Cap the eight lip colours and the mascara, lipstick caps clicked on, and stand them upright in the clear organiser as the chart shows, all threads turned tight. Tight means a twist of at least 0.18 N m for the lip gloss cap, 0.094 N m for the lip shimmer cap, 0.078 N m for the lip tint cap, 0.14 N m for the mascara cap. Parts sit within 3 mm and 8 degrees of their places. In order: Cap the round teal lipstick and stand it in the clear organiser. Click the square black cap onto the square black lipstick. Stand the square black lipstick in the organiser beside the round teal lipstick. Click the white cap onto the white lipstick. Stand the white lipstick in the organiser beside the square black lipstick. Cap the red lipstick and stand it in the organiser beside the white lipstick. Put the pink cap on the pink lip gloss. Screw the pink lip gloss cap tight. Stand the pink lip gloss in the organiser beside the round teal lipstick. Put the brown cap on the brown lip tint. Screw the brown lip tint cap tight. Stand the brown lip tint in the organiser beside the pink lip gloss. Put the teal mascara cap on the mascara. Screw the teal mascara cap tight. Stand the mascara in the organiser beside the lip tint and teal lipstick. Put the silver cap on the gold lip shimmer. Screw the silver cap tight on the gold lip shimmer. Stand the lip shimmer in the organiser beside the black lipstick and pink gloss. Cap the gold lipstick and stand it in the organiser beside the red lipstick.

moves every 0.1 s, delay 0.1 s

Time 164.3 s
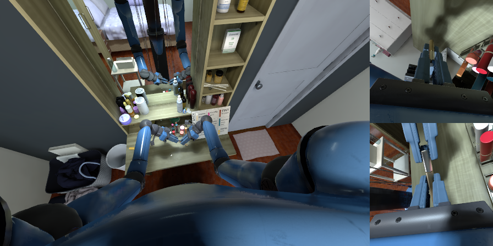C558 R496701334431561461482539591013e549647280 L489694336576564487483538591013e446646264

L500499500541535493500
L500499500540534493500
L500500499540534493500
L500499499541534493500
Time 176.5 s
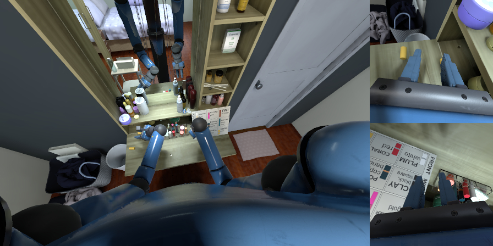C558 R521685344502596528424520438030e551651257 L419692347420557519518493598040e452648258

R500501500
R501505500e500505499 L500505500e500505501
R501512500e500513500 L500513500e500513501
R500519500e500519500 L500519500e500519501
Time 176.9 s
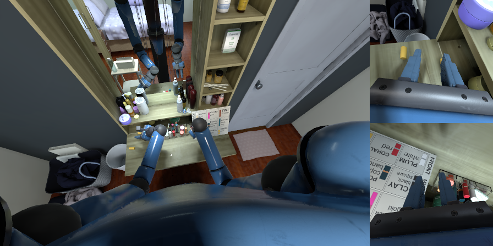C558 R521685344502596529424520438030e551651257 L419692347420557519518493598040e452648258

R500524500e500521499 L500523500e500520501
R500524500e501520499 L500524500e500520501
R500521500e500520499 L500521500e500519501
R500517500e500519500 L500517500e500519500
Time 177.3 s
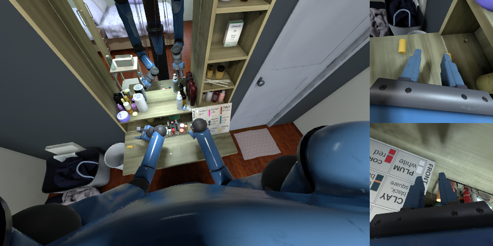C558 R521686344502596528424520438030e551651257 L419694347420557519518493598040e452648258

R500511499e499519502 L500511500e500519500
hold
R500500500 L500500499
hold
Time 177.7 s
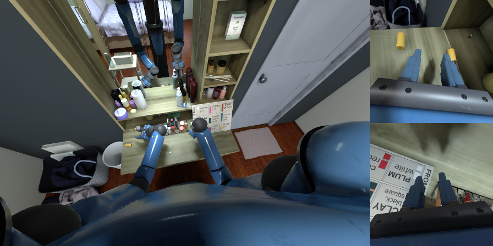C558 R521684344502596528424520438030e551651257 L419692347420557519518493598040e452648258

hold
hold
L499502508
L497504516
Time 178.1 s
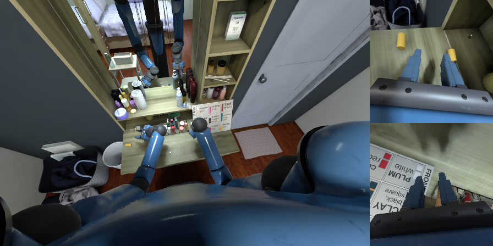C558 R521685344502596529424520438030e551651257 L419692346420557519518493598040e452648257

L496505522499500500500
L495506525
L496505522
L497503517
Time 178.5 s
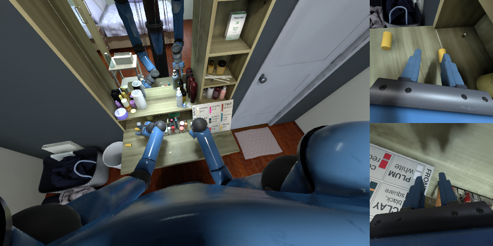C558 R521685344502596529424520438030e551651257 L417694355420557518518494598040e452645267

L499501509
L500500502
hold
hold
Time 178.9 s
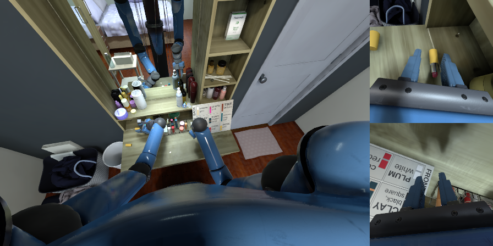C558 R521685344502596529424520438030e551651257 L417695360420557518518494598040e453642273

L497505502
L493510504
L491511505
L491511505
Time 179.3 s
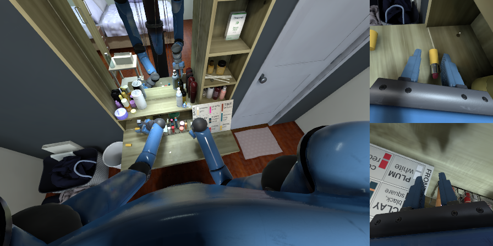C558 R521685344502596529424520438030e551651257 L415698361420557518518494598040e452642274

L493509504501500500500
L496506502
L498502501
hold
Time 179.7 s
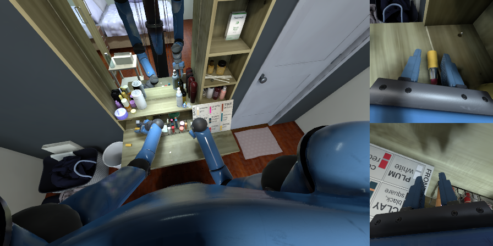C558 R521685344502596529424520438030e551651257 L412702363420557519518493598040e452640277

hold
L500500500500500499460
hold
hold
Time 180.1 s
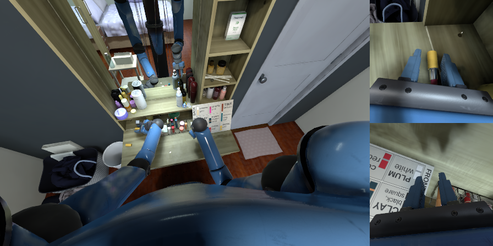C558 R521685344502596529424520438030e551651257 L412702363420558519518493598040e451640277

hold
hold
hold
hold
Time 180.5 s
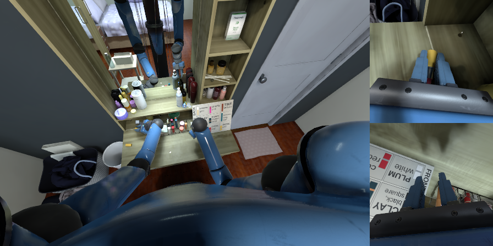C558 R521685344502596529424520438030e551651257 L412702363421558519518493598018e451640277

hold
L501495494
L502489488
L505484479500501500500
L512481473500503500500
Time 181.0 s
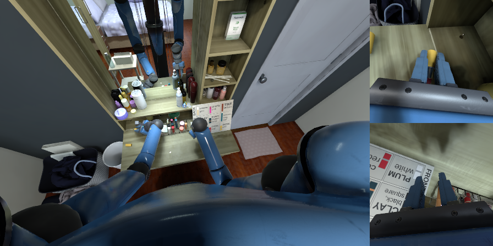C558 R521685344502596528424520438030e551651257 L413698359421558519518493598018e451642273

L531487473499509499500
L550494477498516497500
L559500482498520497500
L562503486499521498500
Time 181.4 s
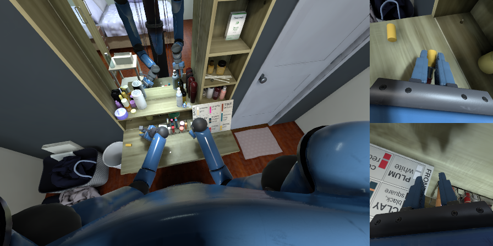C558 R521685344502596529424520438030e551651257 L429694348427561532535494593018e452649255

L563505487500521500500
L561504487501521501500
L556504488502520501500
L549503490502517501500
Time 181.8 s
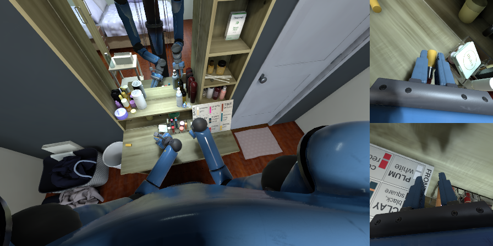C558 R521685344502596528424520438030e551651257 L456695342440560553563494578018e452651243

L537502492502512501500
L525501495502509501500
L513501498
L504501500
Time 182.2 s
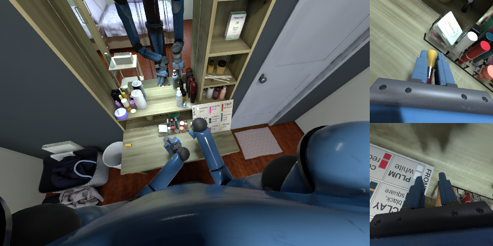C558 R521685344502596529424520438030e551651257 L470696339449557564575493566018e451651239

hold
L500500500
L500500500
L500504500
L500508500
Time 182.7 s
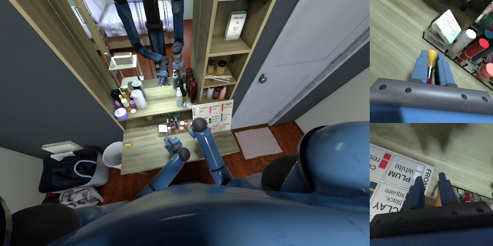C558 R521685344502596529424520438030e551651257 L470696339449558564575493566018e451651239

L500509500499501500500
L501509500
L500508500
L500505500
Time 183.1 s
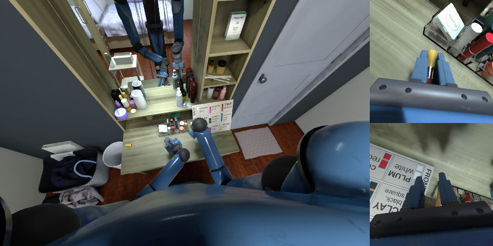C558 R521685344502596529424520438030e551651257 L470700339450558564576493565018e452651239

L500502500
L500500500500500500513
hold
hold
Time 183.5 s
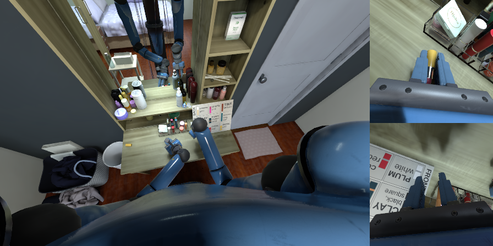C558 R521685344502596529424520438030e551651257 L470702339450558564576493565018e452651240

hold
hold
hold
hold
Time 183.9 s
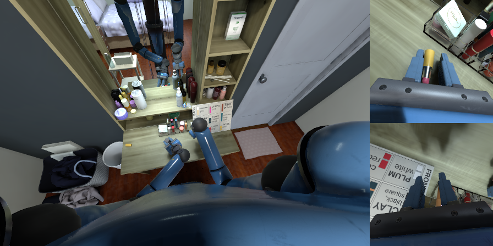C558 R521685344502596529424520438030e551651257 L470702339450558564576493565031e452651240

hold
hold
R493502499498500500500 L500491498
R485504498497500500500 L497482495500499500500
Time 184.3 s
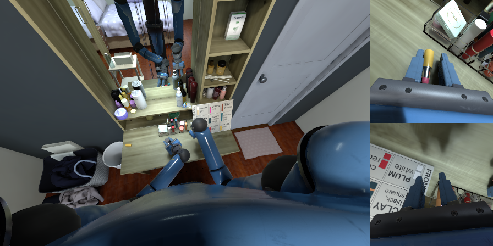C558 R521685344502596529424520438030e551651257 L470702339450558564576493565031e452651240

R477505498495500499500 L483482494498494496500
R470507497493500499500 L465488493495489492500
R462509496492500499500 L450495494494484490500
R457510495491500498500 L441501494493480490500
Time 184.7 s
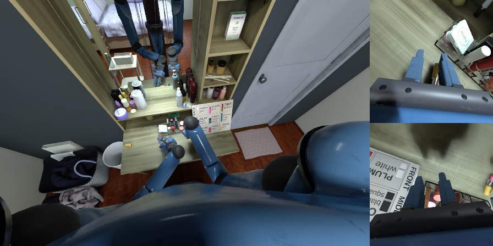C558 R509688343503598520424515436030e547651263 L460694337448565555567491574031e449651237

R453511495490500498500 L438503494493478490500
R452511495489500498500 L438502494493478491500
R454511495489500499500 L438502494493477493500
R457510495490501499500 L439502494493477496500
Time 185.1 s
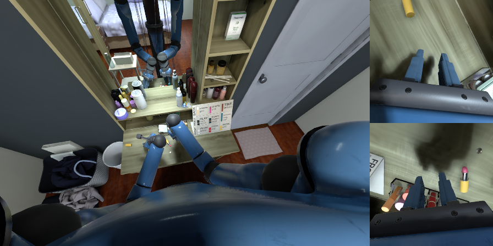C558 R488693340507600504425508434030e536647275 L432696334445578529538492592031e448651237

R462508496492501499500 L445501495494479498500
R469506497493500499500 L454500496495481499500
R477505497495500500500 L465499496497486500500
R484503498497500500500 L476499497498491500500
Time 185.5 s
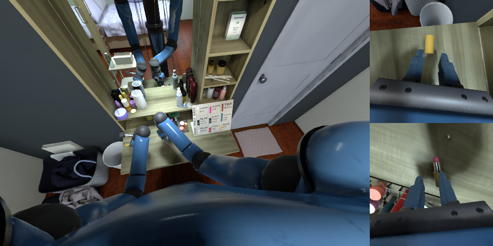C558 R473697339509599492424501435030e524641285 L410696331443582505508499600031e447650247

R492501499 L488500498498495500500
L497499500
hold
hold
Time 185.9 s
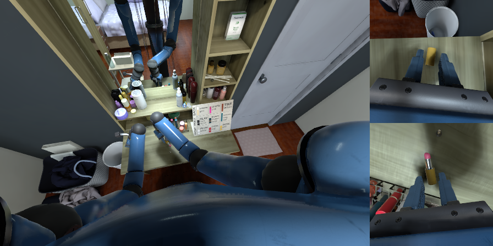C558 R470697338509599490424500435030e520638287 L405696331443582500502501600031e445650251

R501505499 L500505501501499501500
R502511499499501500500 L500510501
R502513499 L500512500
R501512500 L500512500
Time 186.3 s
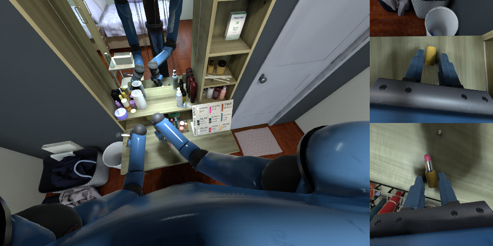C558 R470701338509599489424500435030e520638287 L405699331442582500501500600031e446650251

R500510500 L500510500
R500507500 L501506500
L501503500
L500501500
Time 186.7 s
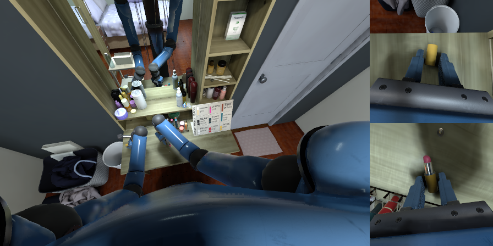C558 R470705338509599489424500435030e520638287 L405703331442582500501500600031e446650252

R500500500
hold
hold
R500499500500500500470 L500499500500499500469
hold
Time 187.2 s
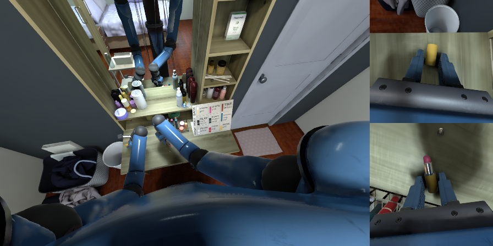C558 R470705338509599489424500435030e520638287 L405703331442582500501500600031e446650252

hold
hold
hold
hold
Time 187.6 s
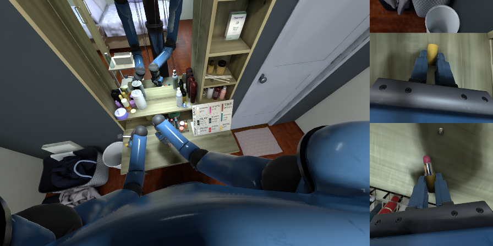C558 R470704338509599489424500435018e520638287 L405703331442582500500500600019e445649252

hold
hold
R500492500 L502491500
R500484500500501501500 L504482500501499500500
R500480500500505502500 L511478499506494498500
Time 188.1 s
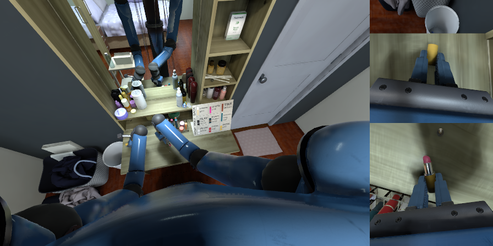C558 R470702338509599489424499435018e520638287 L406700331442582500500500600019e446650252

R500479499499510503500 L517479499511488496500
R500485498498517504500 L520484500515482494500
R501492497497523506500 L520489501518478492500
R501496497495526507500 L520492501519477491500
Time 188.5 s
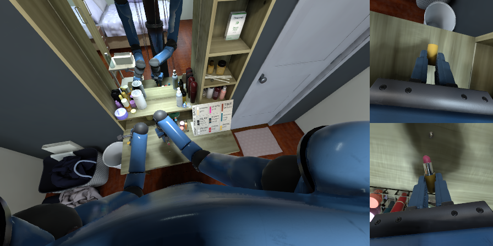C558 R470695338500599486412494452018e523640287 L413692331448585504478482596019e446650250

R501497497494526506500 L520492501518476490500
R501496496493526506500 L520492500517475490500
R502497496493526506500 L520492500517475490500
R502497497492525505500 L520492500516475489500
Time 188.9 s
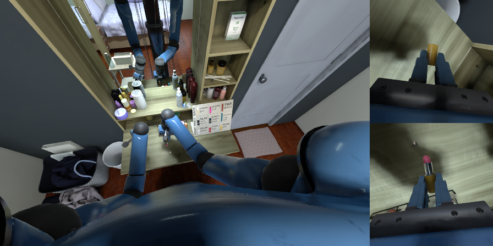C558 R471693336484597480402482492018e528642285 L422689332458590511441464572019e447650247

R502497496490525505500 L520491500515475488500
R501496496489525505500 L520491501514474488500
R501496496488524504500 L520492501514474487500
R502496496487524504500 L520492500513474487500
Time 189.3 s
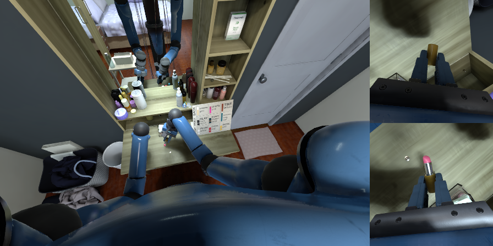C558 R471692334468591475408477533018e533644283 L431685332469593518413464534019e447651244

R502496496486523504500 L520491500512474487500
R502496496485522503500 L520491501511474486500
R502496497485522503500 L520492501511474485500
R502496497484522502500 L520492500510473485500
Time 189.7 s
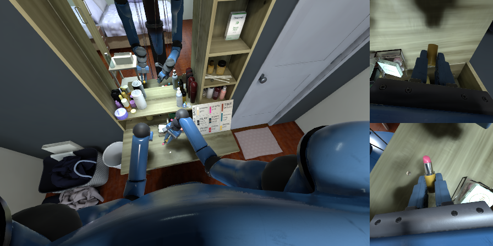C558 R472690333453583469428484567018e537646281 L440681332480595525402482491019e447651242

R502496496482521502500 L520491500509473484500
R502495496482520502500 L520490500508474484500
R502495496481520502500 L520491500507474484500
R502496497480518502500 L520491501506474483500
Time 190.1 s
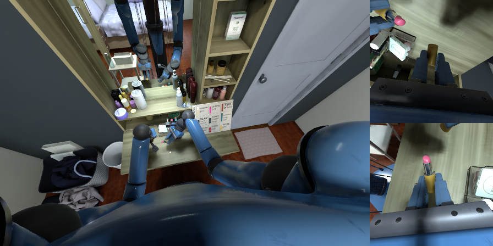C558 R473688331440572465454504588018e541647279 L449677332491594532413508451019e448651240

R502496497481517501500 L520491501506475482500
R502496498483514501500 L518492500505477484500
R502496498485511501500 L515493500503481486500
R501497498489508500500 L511494500502486489500
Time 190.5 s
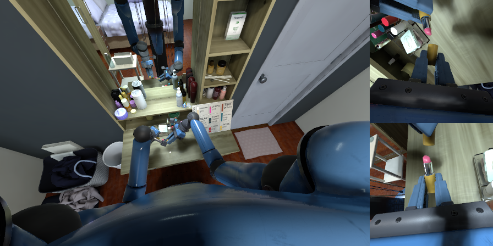C558 R474686330430561462475529592018e543648278 L458673333501592538441532426019e448651238

R501498498493505500500 L507496500501490493500
R500499499496503500500 L504498500501495496500
R500500500
hold
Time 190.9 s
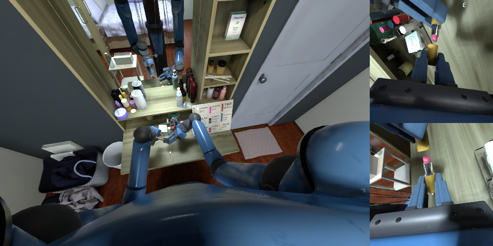C558 R474686330427557462482538591018e544648277 L460672333506591540454538420019e447651237

hold
L500502500
L502504500500499500500
L506507499
L510509498
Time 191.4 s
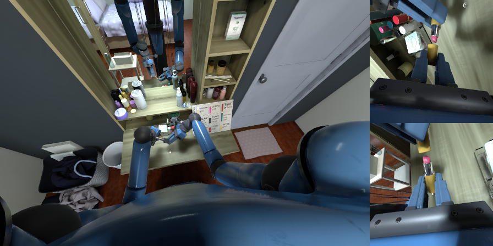C558 R474686330427557462482538591018e544648277 L461673333505591541455539420019e447651236

L511508498
L510507498
L510508498
R500500500500500501500 L510508498
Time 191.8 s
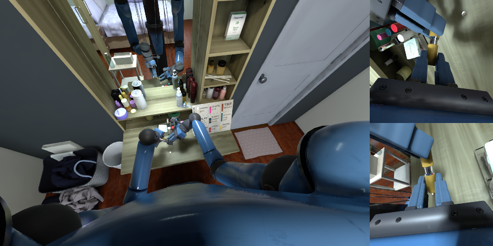C558 R474686330427557462482538591018e544648277 L465677332505591541455538419019e447651235

L509508498499501499500
R499498500500501502500 L509508498
L509507498499501498500
R495495501 L508507499
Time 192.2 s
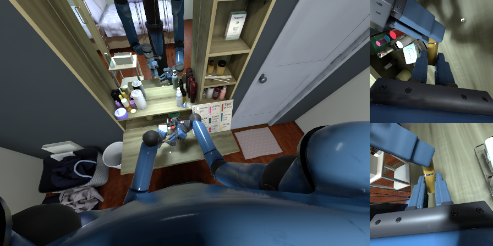C558 R475687329427557462482539591018e545648277 L468679331505591541455538419019e447651234

L507507499
L506506499
R493493501500500502500 L502502500
L498498500500501499500
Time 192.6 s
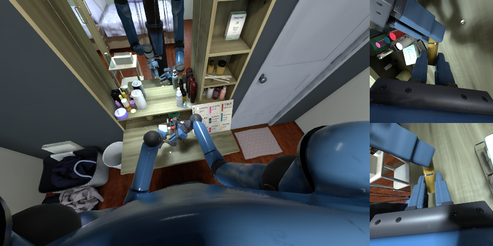C558 R476687329428557462482538591018e545648277 L469680331505591541455538419019e447651234

R495495501500500501500 L495497501
L494497501500500500500
L496497500
hold
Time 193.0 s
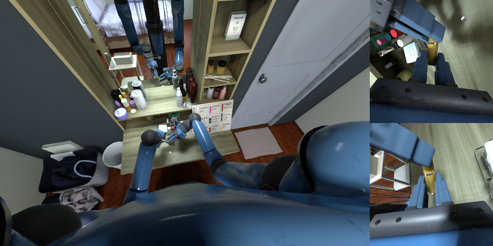C558 R474686330427557462482538591018e544648277 L467678332506591541455539420019e447651234

R501500500500500500500 L498499500
hold
hold
hold
R500500500 L499499500
hold
hold
hold
R500500500
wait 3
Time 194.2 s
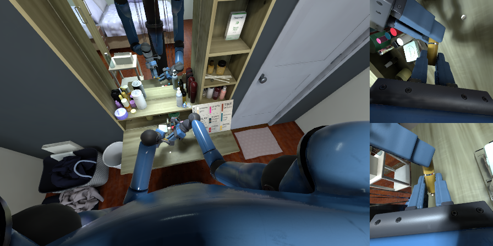C558 R474686330427557461482538591018e544648278 L466678332505591541455538420019e447651235

R500500500500500500511
hold
hold
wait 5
R509494503
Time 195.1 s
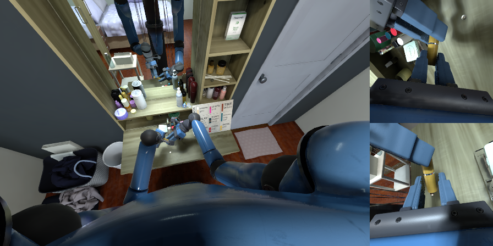C558 R474686330427557461482538591029e544648278 L466678332505591541455538420019e447651235

R519489507
R529486510503502499500
R538486511507504498500 L501500501
R549489510511507496500 L505499504500499504500
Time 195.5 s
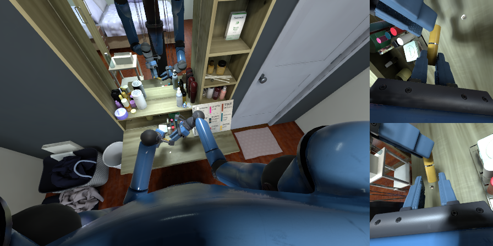C558 R481682333427558464483537592029e546648277 L466678332506591541455538420019e447651234

R557493509514509495500 L511498509501499508500
R561494508516511495500 L517498516502499513500
R562494508517511495500 L523498521502498518500
R562494509517511496500 L530497527502497523500
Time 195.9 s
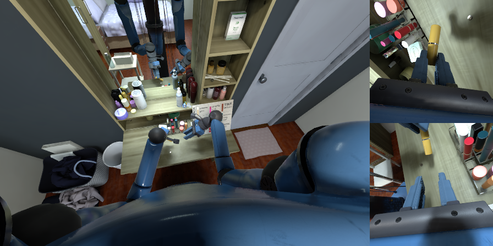C558 R506678337428568486498518598029e552651266 L471678336494591542451534419019e450651241

R562494509517511496500 L534496531503497526500
R562494509518511497500 L535494532503497526500
R561493509517511497500 L533494529503498525500
R555493508515511498500 L528496525502498523500
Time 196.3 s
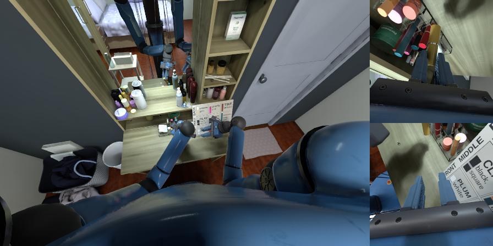C558 R533675341431571517516491598029e553651255 L485676349459580544446517418019e465646259

R547493507514509499500 L520498521502498520500
R535495505511506499500 L505504514502498515500
R524497504507504499500 L492511508501499511500
R512498502 L485512502500500506500
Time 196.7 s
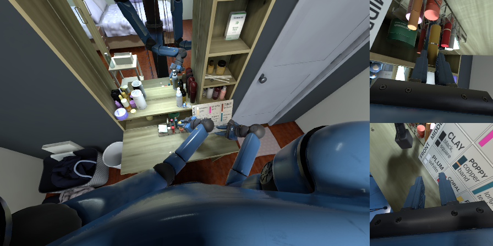C558 R554672343436566540528471592029e552651252 L493675359435562544446503416019e479636272

R503499501501501499500 L485509498
L490505497
L497501499
hold
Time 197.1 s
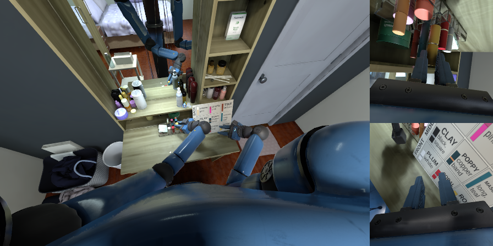C558 R557671344438565543530468590029e553651252 L488679359432558544446500416019e478637271

hold
L500500500
hold
hold
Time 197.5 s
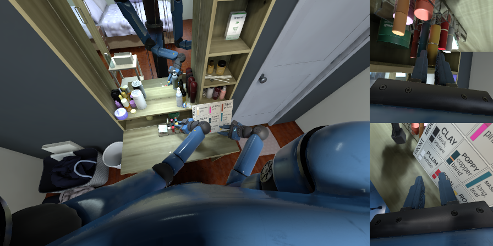C558 R557672344438565543530468590029e552651252 L488679359432558544446500416019e478637271

L500505499
L500510500500500501500
L500513500
L500514500
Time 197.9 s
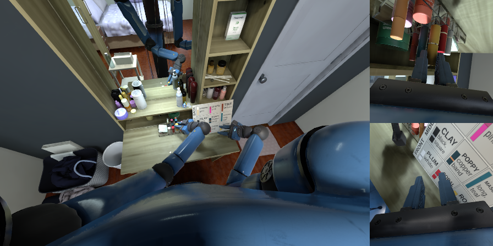C558 R557671344438565543530468590029e553651253 L488682359431558544446500416019e478637272

L500513500
L499511499
L500509499
L500506500
